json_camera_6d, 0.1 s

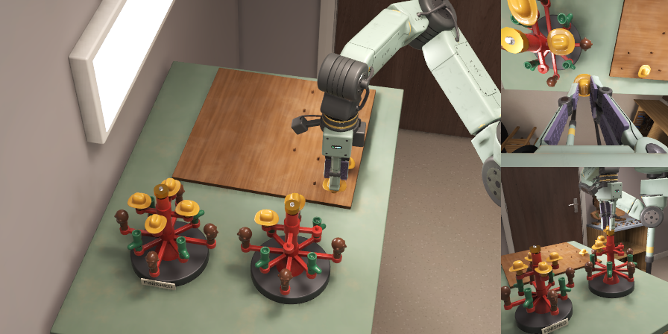R 162 19 1557, 2 70 72, 17 -71 68, 18. Base. Camera 1320, -2 -70 -71
{"arm": {"position": [0.162, 0.019, 1.557], "rotation": [-0.985, -0.106, 0.133, 0.169, -0.711, 0.683], "gripper": 0.018}, "base": [0.000, 0.000, 0.000]}

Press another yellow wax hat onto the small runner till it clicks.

{"arm": {"position": [0.142, 0.053, 1.513], "rotation": [-0.987, -0.101, 0.129, 0.162, -0.705, 0.691], "gripper": 0.000}, "base": [0.000, 0.000, 0.000]}
